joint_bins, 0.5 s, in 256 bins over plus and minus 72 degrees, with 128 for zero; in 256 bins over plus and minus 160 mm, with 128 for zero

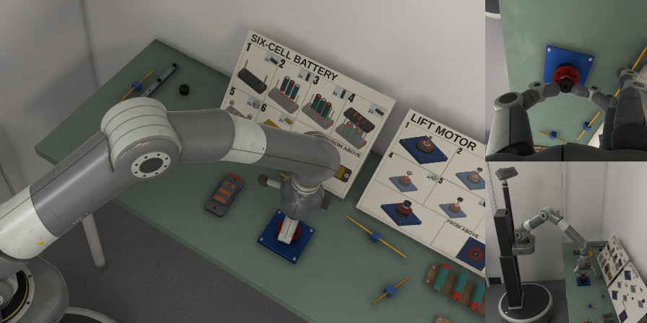R joints 37 46 -1 80 -16 64 -64, 575 -394 874, 0 0 -100, 99 14 0, 20, tips 0 -23 158, 30 99 175, 0 20 160, -30 95 176. Torso joints 718. Camera -72 -502 1984, 54 22 -81, 50 -86 10

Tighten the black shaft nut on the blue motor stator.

112 130 104 128 149 130 219 9 128 128 128 128 128 128 128 128 128 128 128 128 128
